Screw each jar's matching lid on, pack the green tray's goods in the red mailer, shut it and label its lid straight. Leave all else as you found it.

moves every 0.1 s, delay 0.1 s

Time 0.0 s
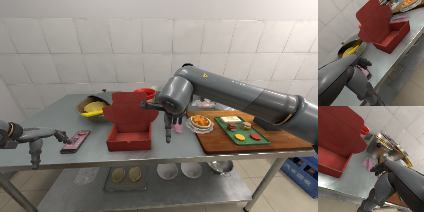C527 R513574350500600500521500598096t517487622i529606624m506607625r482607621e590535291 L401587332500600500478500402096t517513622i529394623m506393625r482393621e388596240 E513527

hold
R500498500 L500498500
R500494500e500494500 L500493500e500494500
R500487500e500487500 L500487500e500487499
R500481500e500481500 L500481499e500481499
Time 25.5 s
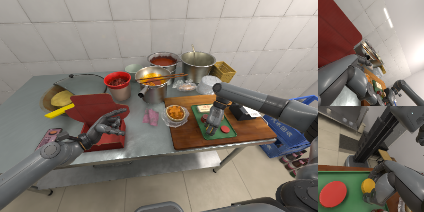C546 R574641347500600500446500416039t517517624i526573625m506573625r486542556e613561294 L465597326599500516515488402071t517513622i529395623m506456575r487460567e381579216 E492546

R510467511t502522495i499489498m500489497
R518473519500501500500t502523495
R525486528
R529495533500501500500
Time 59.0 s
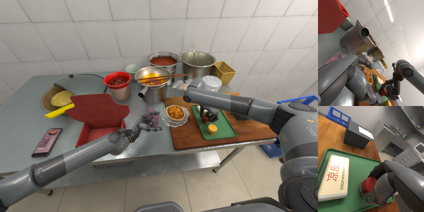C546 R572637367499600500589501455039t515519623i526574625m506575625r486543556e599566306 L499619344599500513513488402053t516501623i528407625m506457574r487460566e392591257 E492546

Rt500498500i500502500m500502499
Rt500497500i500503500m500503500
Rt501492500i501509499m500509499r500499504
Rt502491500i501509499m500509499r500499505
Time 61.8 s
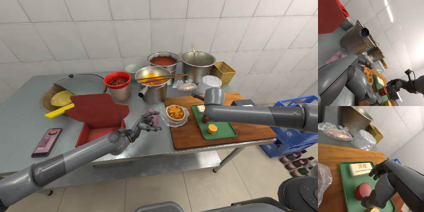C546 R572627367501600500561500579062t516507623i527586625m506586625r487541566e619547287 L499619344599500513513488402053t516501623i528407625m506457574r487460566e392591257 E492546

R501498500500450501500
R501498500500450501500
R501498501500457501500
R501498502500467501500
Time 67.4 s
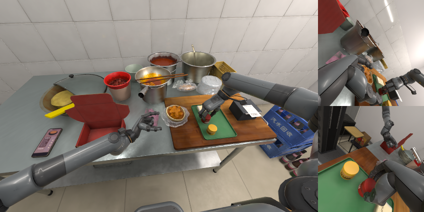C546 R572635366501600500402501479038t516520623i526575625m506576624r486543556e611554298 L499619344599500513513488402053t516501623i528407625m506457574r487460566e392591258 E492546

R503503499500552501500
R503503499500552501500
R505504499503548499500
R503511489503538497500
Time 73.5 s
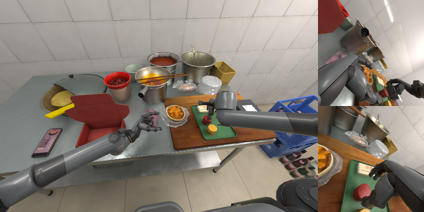C546 R572627365501600499526501597061t517508623i527586624m506586624r487541567e622543279 L499620344599500513513488402053t516501623i528407625m506457574r487460566e392591257 E492546

R501498500500457501500
R501498501501466501500
R501498502501472501500
R501499501500474500500
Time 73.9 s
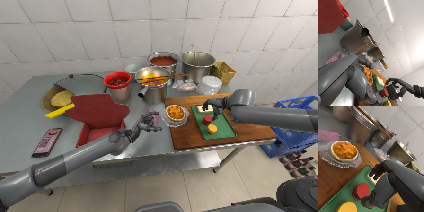C546 R572627364501600499463501593061t517508623i527586624m506586624r487541567e623537274 L499620344599500513513488402053t516501623i528407625m506457574r487460566e392591257 E492546

R500499501500474500500
R500499500500474500500
R500499499500475500500
R499499499499473500500
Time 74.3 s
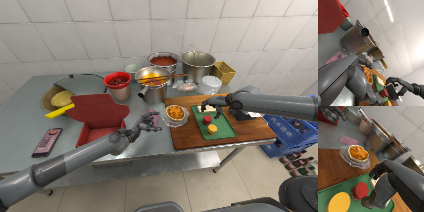C546 R573626365500600500431500572061t517508623i527586624m506586624r487541567e622536276 L499620344599500513513488402053t516501623i528407625m506457574r487460566e392591257 E492546

R499499499499466499500
R498498499500457500500
R499499499500452500500
R499499499499450500500
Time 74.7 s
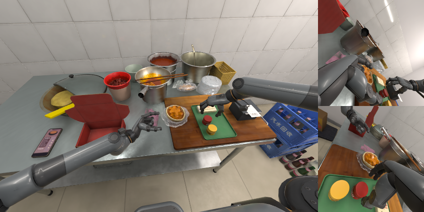C546 R572626364501600500405501530061t517508623i527586624m506586624r487541567e620541283 L499620344599500513513488402053t516501623i528407625m506457574r487460566e392591257 E492546

R500499499499450500500
R500499499500449500500
R500499498500450499500
R500499498500451498500e473509531
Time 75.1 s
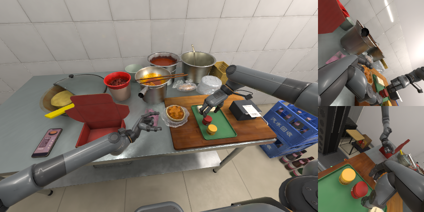C546 R572625364499600501410500457061t517508623i527586624m506586624r487541567e612550296 L499620344599500513513488402053t516501623i528407625m506457574r487460566e392591257 E492546

R500499499500455498500
R500499500500462498500
R501500499499476498500e488499510
hold
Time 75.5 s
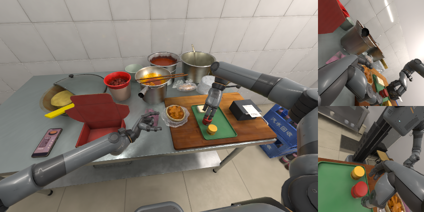C546 R572624364499600501455500411061t517508623i527586624m506586624r487541567e603553306 L499619344599500513513488402053t516501623i528407625m506457574r487460566e392591257 E492546

hold
R500500500500500500500
hold
R500501500
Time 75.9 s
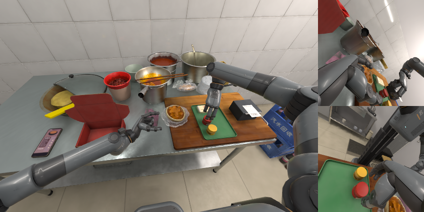C546 R572624364500600500462500407061t517508623i527586624m506586624r487541567e601552307 L499619344599500513513488402053t516501623i528407625m506457574r487460566e392591257 E492546

R501509499
R503519498
R503523498
R502522499
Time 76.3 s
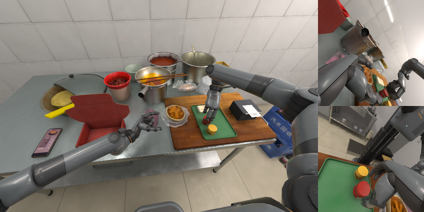C546 R573628363500600500462500407061t517508623i527586624m506586624r487541567e601554307 L499619344599500513513488402053t516501623i528407625m506457574r487460566e392591257 E492546

R500514500
hold
hold
Ri500502500
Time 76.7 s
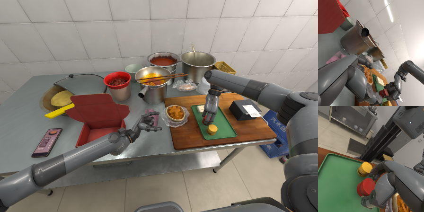C546 R573634363500600500462500407061t517508623i527585624m506586624r487541567e600557308 L499620344599500513513488402053t516501623i528407625m506457574r487460566e392591257 E492546

hold
hold
Rt500505500i500497500m500497500
Rt500510500i499490500m500491500
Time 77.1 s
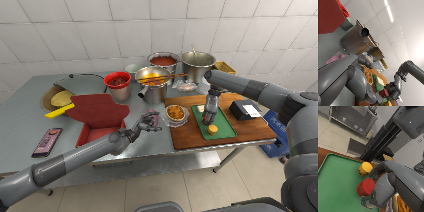C546 R573634363500600500462500407061t517508623i527585624m506586624r487541567e600557308 L499620344599500513513488402053t516501623i528407625m506457574r487460566e392591257 E492546

Rt500513500i499488500m500488500
Rt500511500i499489500m500488500
Rt500503500i500499500m500499500
Rt501513498i500495499m500497498r500500498
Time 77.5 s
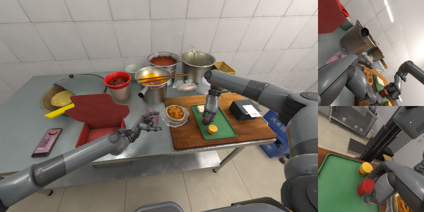C546 R573634363500600500462500407041t517518623i526575625m506575625r487541567e600557308 L499619344599500513513488402053t516501623i528407625m506457574r487460566e392591257 E492546

Rt502524495i499490498m500492497r500500497
Rt502526493i499487497m500489496
Rt503528493i499484497m500486497r500500497
Rr500500497
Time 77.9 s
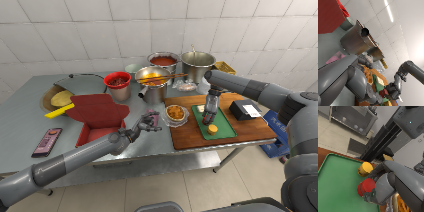C546 R573634363500600500462500407039t516520623i526576624m506576624r487541564e600557308 L499620344599500513513488402053t516501623i528407625m506457574r487460566e392591257 E492546

Rr500500497
Rm500486496r500500497
hold
Rt503526493i499486497m500487496r500501497
R500501500
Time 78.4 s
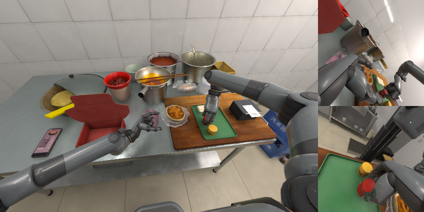C546 R573634363500600500462500407039t516520623i526575625m506575624r487541560e600557308 L499619344599500513513488402053t516501623i528407625m506457574r487460566e392591257 E492546

R500503500500505500500
R500503500500523500500t504525493m500488496r500501498
R501503500500541500500m500488497
R502503500500550500500r500501499
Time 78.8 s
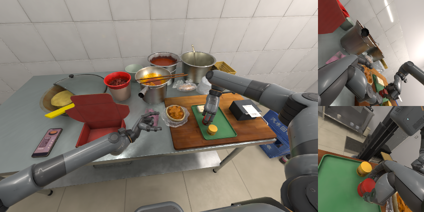C546 R573635363500600500450500414038t516520623i526575624m506575624r487542557e602557307 L499619344599500513513488402053t516501623i528407625m506457574r487460566e392591258 E492546

R502502501500552500500t503526493
R503502500500552500500
R503502499500552501500
R503502499500552501500
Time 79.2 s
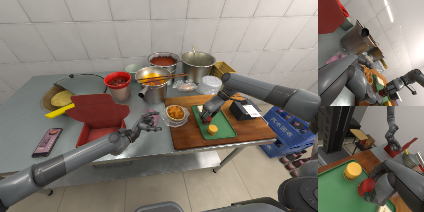C546 R573635363501600500404501471038t516520623i526575624m506576624r486543556e613554295 L499619344599500513513488402053t516501623i528407625m506457574r487460566e392591257 E492546

R502503498499552501500
R502503498499551500500
R503504497502547498500t505525493m500487496
R502511487503538498500
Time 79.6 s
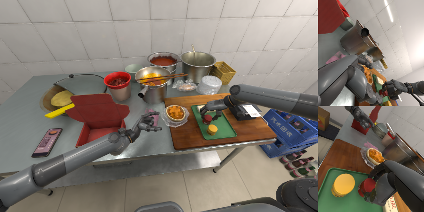C546 R574635364501600499411502545038t515521623i526575624m506576624r486543556e621545282 L499619344599500513513488402053t516501623i528407625m506457574r487460566e392591257 E492546

R504516478499531496500
R507510483498532490500
R505497501505542487500t503526493m500486497
R499494509506562498500
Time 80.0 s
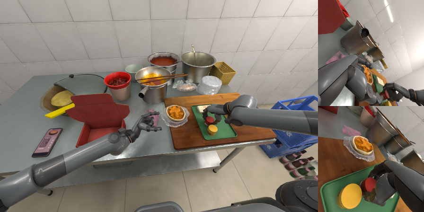C546 R575636360510600499445506583038t517522623i526576624m506577624r486543556e624541275 L499619344599500513513488402053t516501623i528407625m506457574r487460566e392591258 E492546

R493497510507579514500i499485497
R493501506507574514500
R496503501504561506500
R498502500501554501500
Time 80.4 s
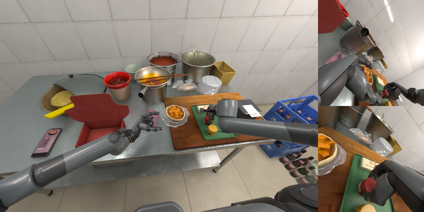C546 R573636362500600499539501592038t517521623i526575624m506576625r486543556e623553278 L499619344599500513513488402053t516501623i528407625m506457574r487460566e392591257 E492546

R499503499500552500500
R499504499499552499500
R498504499499551499500
R498503499499551500500
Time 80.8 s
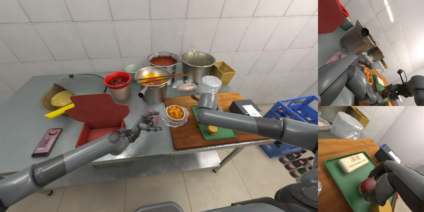C546 R573636363499600501593501537038t516521623i526575624m506576624r486543556e614568290 L499619344599500513513488402053t516501623i528407625m506457574r487460566e392591258 E492546

R498504498499551501500
R497504498499549500500
R497503498499532500500
R498503499499513500500
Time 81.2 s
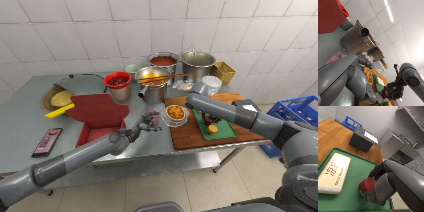C546 R573636363499600501594501465038t517522623i526576624m506576624r486543556e602575300 L499619344599500513513488402053t516501623i528407625m506457574r487460566e392591258 E492546

hold
R499503498
R500498500500498500500
R499488500499485500500e509484498
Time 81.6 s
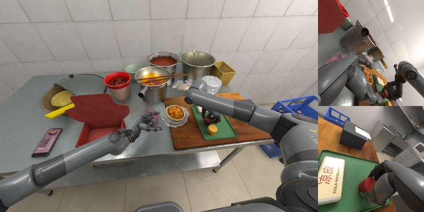C546 R573636363500600501589501454038t517521623i526575624m506576624r486543556e601573302 L499619344599500513513488402053t516501623i528407625m506457574r487460566e392591258 E492546

R499475499499469500500e518474493
R497466498500456500500e524470486
R494465496500449500500e526468480
R489474496500447500500e525470476
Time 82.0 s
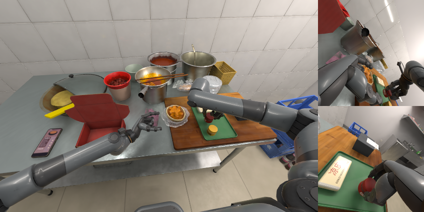C546 R572627363500600500600500494038t517521623i526575624m506576625r486543556e608564298 L499620344599500513513488402053t516501623i528407625m506457574r487460566e392591257 E492546

R484485496500446499500e523474473
R480493495499445499500e520476472
R479495495499445500500e519475472
R479496494500446500500e515474471
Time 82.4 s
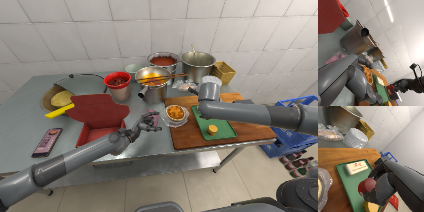C546 R566619361501600499573500568038t517521623i526575624m506576625r486543556e618552288 L499620344599500513513488402053t516501623i528407625m506457574r487460566e392591257 E492546

R479496494500445501500
R479497494500445501500
R480497495500446501500
R482497496500452501500
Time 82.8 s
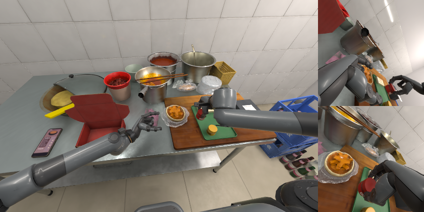C546 R557618358502600499500501600038t517521623i526575624m506576625r486543556e623541277 L499619344599500513513488402053t516501623i528407625m506457574r487460566e392591257 E492546

R485496498500458501500
R486497498500461501500
R486497498500463501500
R486497498500462500500
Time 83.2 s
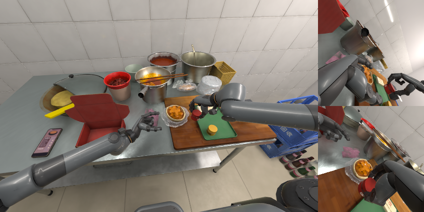C546 R550617356501600500438501579038t517521623i526575624m506576625r486543556e623537275 L499619344599500513513488402053t516501623i528407625m506457574r487460566e392591257 E492546

R485497497500461500500
R483496496500458500500
R482496495500455500500e487512529
R481496494499451500500
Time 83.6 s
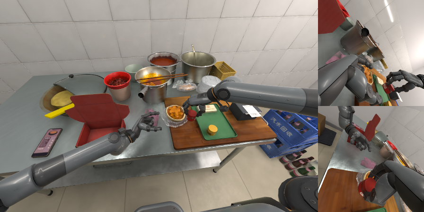C546 R543616354501600501405500531038t517521623i526575624m506576625r486543556e620539283 L499620344599500513513488402053t516501623i528407625m506457574r487460566e392591257 E492546

R480496495499448500500
R479496494499445500500
R479496494500445499500
R479497494500445499500e459513540
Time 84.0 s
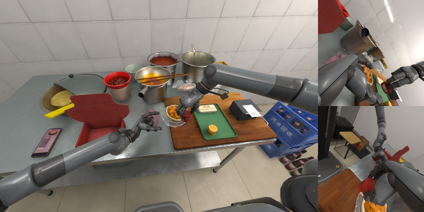C546 R535613352499600501410500457038t517521623i526575624m506576625r486543556e610548298 L499619344599500513513488402053t516501623i528407625m506457574r487460566e392591258 E492546

R479497494500445499500
R479497494500445499500
R479497494500445499500e455504527
R479497494500445498500e453488525
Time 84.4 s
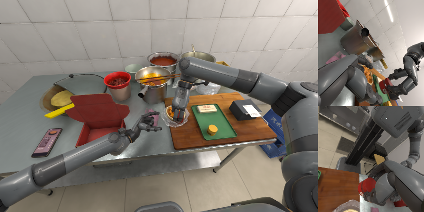C546 R526612349498600501470500405038t517521623i526575624m506576625r486543556e593553313 L499619344599500513513488402053t516501623i528407625m506457574r487460566e392591257 E492546

R479496494501445498500e455471521
R482496495501452499500e460464515
R485496495500461500500e469467508
R492498497500476500500e482479503
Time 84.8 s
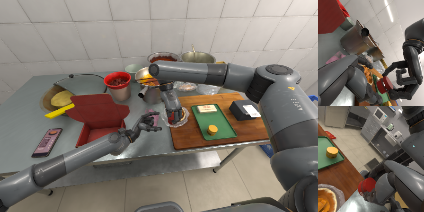C546 R517611347499600500546500411038t517521623i526575624m506576625r486543556e575543321 L499620344599500513513488402053t516501623i528407625m506457574r487460566e392591257 E492546

hold
R500500500500498500500
hold
hold
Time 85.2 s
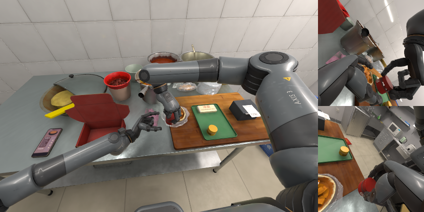C546 R515610346499600499564500423038t517521623i526575624m506576625r486543556e569538322 L499619344599500513513488402053t516501623i528407625m506457574r487460566e392591257 E492546

R491499499 Lt501495500i500503500
R481499498 Li500504500
R474498497 Lt500495500
R471498498 Lt500495500i500504500
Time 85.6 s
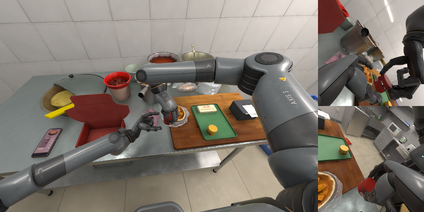C546 R511610346499600499564500423038t517521623i526575624m506576625r486543556e566539323 L499619344599500513513488402048t517497623i528410625m506457574r487460566e392591257 E492546

R473498498e477499502 Lt500495500i500504500
R479499497e480495501 Lt500495500i500504500
R489499498e489495500 Lt500496500i500504500
Lt500496500i500504500
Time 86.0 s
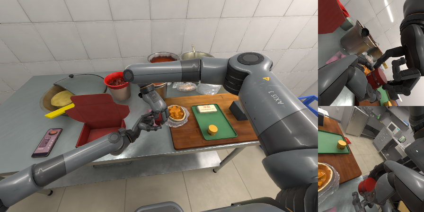C546 R500610345500600499564500423038t517521623i526575624m506576625r486543556e557539324 L499620344599500513513488402040t517492623i527414625m506457574r487460566e392591257 E492546

Li500504500
Lt500497500i500505500
Li500505500
Lt500497500i500505500
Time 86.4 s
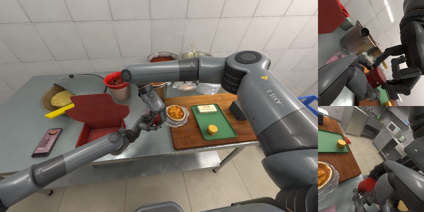C546 R499610345499600499564500423038t517521623i526575624m506576625r486543556e556538324 L499620344599500513513488402034t517488623i527419625m506457574r487460566e392591257 E492546

Ri499486498m500485495 Lt500497500i500505500
Lt500496500i500506500
Lt500496500i500501500
Lt500501500i500502500
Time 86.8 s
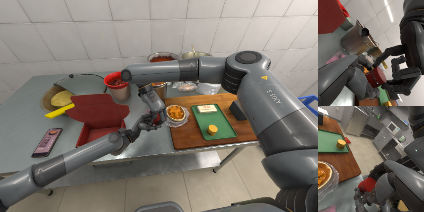C546 R499610345499600499564500423038t517521623i526575625m506576624r486543556e556538324 L499620344599500513513488402028t517485624i526424625m506457574r487460566e392591257 E492546

Rt502524493m500486495 Lt500490499i499512498m500500499r500500499
Lt501479496i498522494m500500497r500500497
Lt502471493i498529490
Lm500500497r500500497
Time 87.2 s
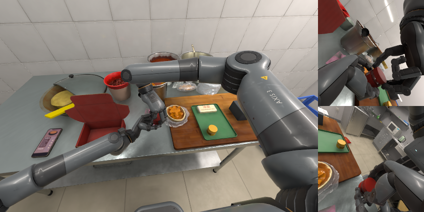C546 R499610345499600499564500423038t516521623i526575625m506576624r486543556e556538324 L499620344599500513513488402025t517483623i526427625m506457573r487460565e392591257 E492546

Lt503471493i497529491m500500497r500500497
Lm500500497r500500497
Li498529490m500500497r500500497
R500499500500501500500
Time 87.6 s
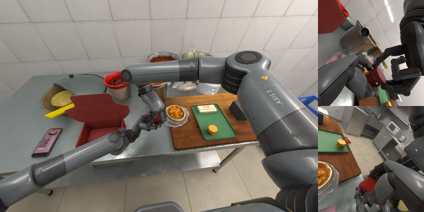C546 R499610345499600500564500423038t516521623i526575625m506576624r486543556e556538324 L499620344599500513513487402024t516482623i526427625m506457569r487460561e392591258 E492546

R500499500500506500500 Lt504472493m500500497r500499497
R500499500500512500500
R501499501500515500500
R501499501499515500500 Lt505472493m500499498r500499499
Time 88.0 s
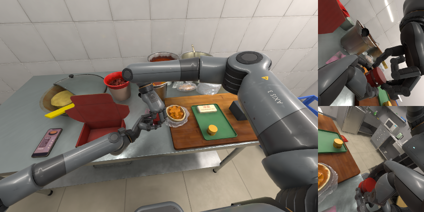C546 R499610345499600500557500418038t515521623i526575625m506576624r486543556e557539324 L499619344599500513513487402024t516482623i526427625m506457566r487459558e392591258 E492546

R500499501499515500500t504524494i499487497
R500499500499515500500
R500499500500515500500
R500499500500515500500
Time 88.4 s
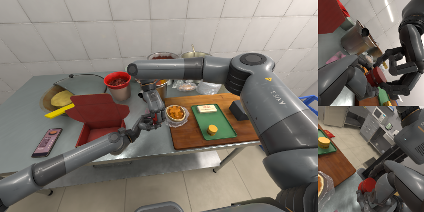C546 R499610345499600499537500407038t515521623i526575625m506577624r486543556e560540324 L499620344599500513513487402024t517482623i526427625m506456564r487458557e392591257 E492546

R501499500500515500500
R500499500499514500500
R500499501499514500500
R500499501500515500500t504525494
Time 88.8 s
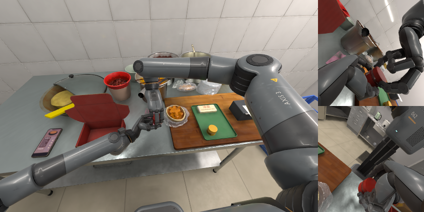C546 R499610345500600500516500401038t516521623i526575625m506576624r486543556e563540324 L499620344599500513513487402024t517482623i526427625m506456564r487458557e392591258 E492546

R500500500500515500500
R501500500500515501500
R501499500500515501500
R500499501499515500500
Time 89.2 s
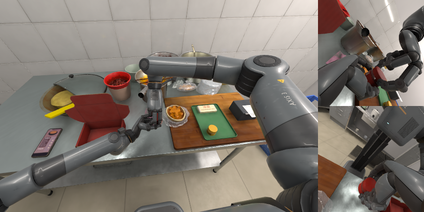C546 R500610345499600500494500400038t516522623i526576625m506577624r486543556e568540323 L499620344599500513513487402024t517482623i526427625m506456564r487458557e392591258 E492546

R500499500499515500500
R500500501500515500500
R500500500500515500500
R500499500500515501500
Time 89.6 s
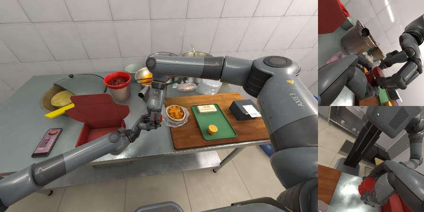C546 R500610345500600500472500404038t517522623i526576625m506577624r486543556e573540322 L499620345599500513513487402024t518482623i526427625m506456564r487458557e392591258 E492546

R500499501499515501500
R500499501499515500500
R500500500500515500500
R500500500500515500500
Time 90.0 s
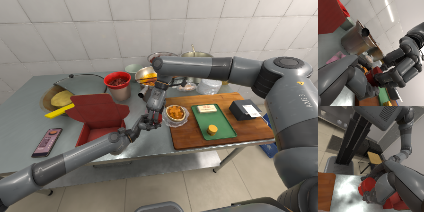C546 R500610345500600499451499413038t517522623i526576625m506577624r486543556e578540320 L499620345599500513513487402024t518482623i526427625m506456564r487458557e392591258 E492546

R500499500500515501500
R500499501500515501500
R500500501500515500500
R500500500500515500500
